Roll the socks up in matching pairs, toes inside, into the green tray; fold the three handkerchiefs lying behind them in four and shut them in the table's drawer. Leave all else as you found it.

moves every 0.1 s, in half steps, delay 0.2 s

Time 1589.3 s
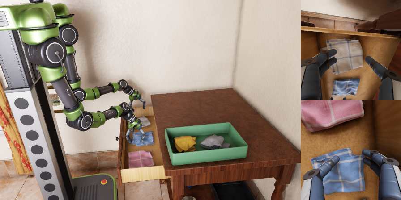C526 R463722558499599489400499505059t500461646i512537647m488538647e401642495 L465707639518598501598482507069t500544645i512457647m488458647e370644584

R508478499511500496500
R512478500511500496500
R512480500509500495500
R514480500509500495500
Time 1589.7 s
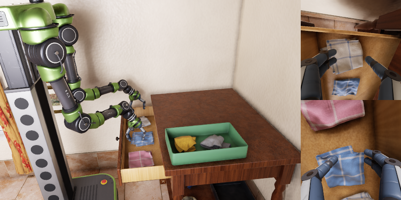C526 R464719558500600495400501505063t500459645i512540646m488540647e400643492 L465707639518598501598482507069t500544645i512457647m488458647e370644584

R516482500509500497500
R516484500509500497500
R514486500509500497500
R510490500
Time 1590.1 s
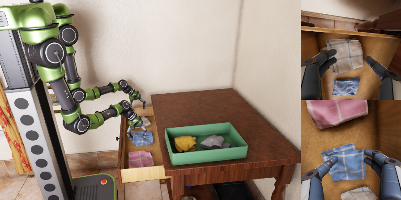C526 R466716558503600500400503505063t500459645i512540646m488540647e399643490 L465707639518598501598482507069t500544645i512457647m488458647e370644584

hold
hold
hold
R499496494502498500500 L499498496500502500500t500496500i500503500m500503500
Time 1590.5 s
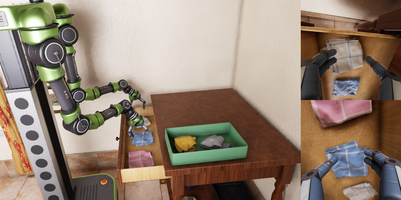C526 R469714559504600503400503506063t500459645i512540646m488540647e399643489 L465707639518598501598482507069t500544645i512457647m488458647e370644584

R500494488504498501500t500504500i500497500m500497500 L499496494502506500500t500495500i500505500m500505500
R501492480506498501500t500501500i500499500m500499500 L497494491502510500500t500495500
R502490474508498501500t500506500i500495500m500495500 L498492490502512500500t500495500i500505500m500505500
R503490468510496502500t500499500i500499500m500499500 L498492488502514502500t500495500i500505500m500505500
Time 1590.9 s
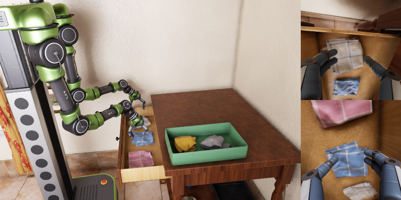C526 R469714558503600504400503505061t500461645i512539646m488539647e398643489 L465707638517598501598483506063t500541645i512460647m488460647e370644584

R504488462512496502500t500499500 L498492486502514502500t500499500i500501500m500501500
R504488460512496502500i500501500m500501500 L499492482502518502500t500491499i500507499m500507499
R504488458512496502500i500501500 L499492480504520503500t500498500i500503500m500503500
R504488458512496502500 L497492477504522503500t500491499i500508499m500508499
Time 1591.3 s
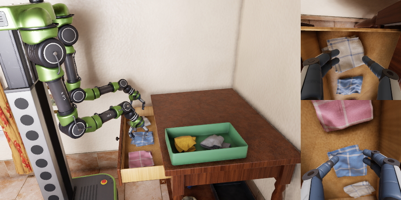C526 R469712553502600510400502503059t500461645i512537646m488537647e396644484 L465706637517599501599483498055t500536645i512464647m488464647e370644584

R502490458512496502500 L498492475504524503500t500502500i500499500m500499500
R502492458514496500500 L496492473504524503500i500499500
R503496456514496502500m500499500 L496492471504526503500t500504501
R502496458514496500500t500505500i500497500m500496500 L496492471504526503500
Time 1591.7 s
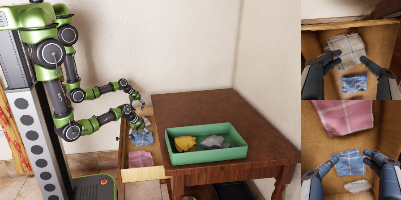C526 R470711547501599516400500501059t500461645i512537646m488537647e392644479 L465705633515599501598485486045t500531645i512469646m488469646e370644584

R502498458512496500500t500502500i500499500m500499500 L497492469504528503500
R502498458512496500500t500506499i500495499m500496499 L497492469504528503500
R503500456512496500500t500499500i500499500m500501500 L497494467504528503500
R503500456512496500500i500501500m500501500 L495494467504528503500
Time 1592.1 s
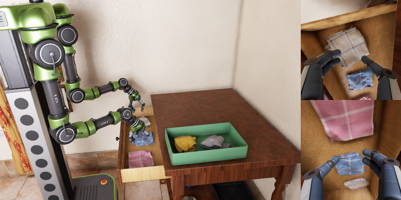C526 R471710541500597523400500499055t500464645i512536646m488535647e387644475 L465704629514599501595487472050t500534646i512468646m488467646e370644584

R503500456512494500500 L495496465504528503500
R502500458512494500500t500499500i500501500 L495496465504526503500
R502500458512494500500 L495498465504526503500t500495499i500504500m500504500
R502498460512496500500 L495498465504526503500t500495499i500505500
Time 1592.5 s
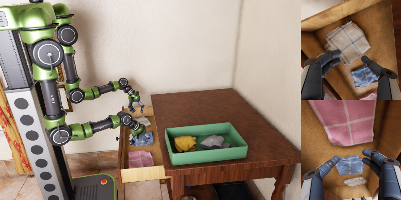C526 R471710534499596529400500496056t500463645i512536646m488536647e382644472 L464703624513599501590489458050t500534646i512468646m488467646e369644584

R500500464510496500500 L496498463504528503500t500495500m500504500
R501500470510498500500 L496500463504528503500t500496500i500504500m500504500
R500500476 L496500461504528503500m500502500
R500498484504498501500 L494500459504528503500t500488497i500509498m500509498
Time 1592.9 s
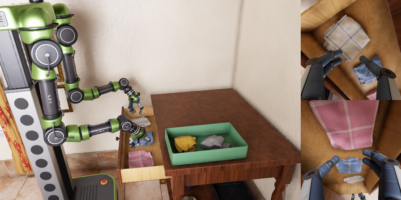C526 R471710529498594535400500494056t500463645i512536646m488536647e378644472 L464703618511599502583491445041t500529645i512472646m488471646e368644583

L494500459502528500500t500497500i500502500m500502500
L494502457502528500500t500490498i500508499m500508499
L494502457502526500500t500505501i500496501m500498501
L495502455504526501500t500505501
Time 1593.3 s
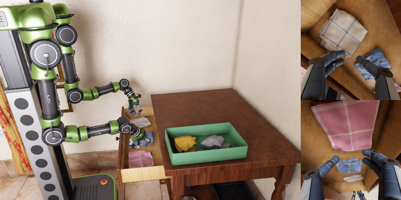C526 R472710526497593537400500493056t500463645i512536646m488536647e377643472 L463703612511599502574494433028t500522644i512477646m488476646e367644583

L495502455504526501500i500495501
L493504452504528501500
L493506452502528502500
L491506452502528502500
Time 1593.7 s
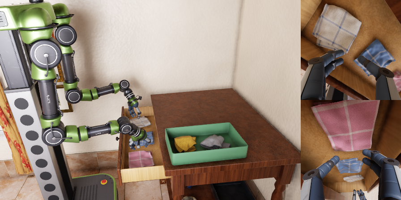C526 R472710526497593537400500493056t500463645i512536646m488536647e377643472 L462704605511599503564495423034t500526645i512475646m488475646e366644583

L491506452502528500500
L491506450504528501500
L491506450504528501500
L491506450504528501500
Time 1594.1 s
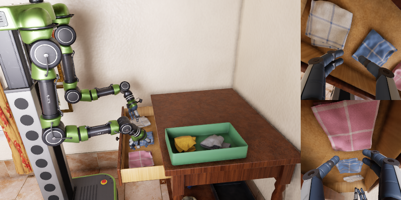C526 R472710526497593537400500493056t500463645i512536646m488536647e377643472 L461705598510599503552497415035t500526645i512474647m488475646e365644583

L491508450502526500500
L491508450502526500500
L491510450502526502500
L489514450502528502500
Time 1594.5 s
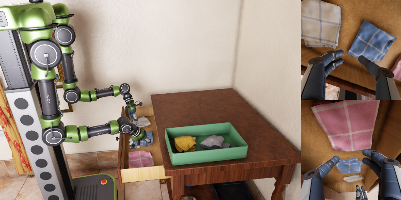C526 R472710526497593537400500493056t500463645i512536646m488536647e377643472 L460706590510599503539499408035t500526645i512474647m488475646e364644584

L488520448502528502500
L488526448502528502500
L488530448500526500500
L487532452500526500500
